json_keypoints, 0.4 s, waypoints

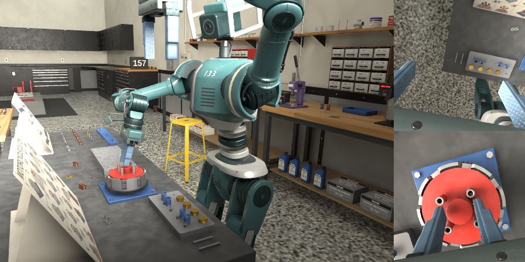R 401 -43 993, 25 0 -97, -2 -100 -1, 37. L 434 408 1361, 0 0 -100, 0 -100 0, 110. Base. Camera 655 997 1355, -45 -86 -23, -89 46 1
{"right": {"points": [370.7, -43.0, 1109.1, 401.7, -14.3, 993.1, 400.6, -71.5, 992.8]}, "left": {"points": [434.4, 408.1, 1480.5, 434.5, 343.1, 1360.5, 434.5, 473.1, 1360.5]}, "base": [0.0, 0.0, 0.000]}

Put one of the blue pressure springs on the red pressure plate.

{"right": {"points": [440.8, -69.7, 1140.9, 465.5, -51.2, 1022.5, 448.3, -95.9, 1021.6]}, "left": {"points": [434.7, 407.9, 1480.5, 434.7, 342.9, 1360.5, 434.7, 472.9, 1360.5]}}
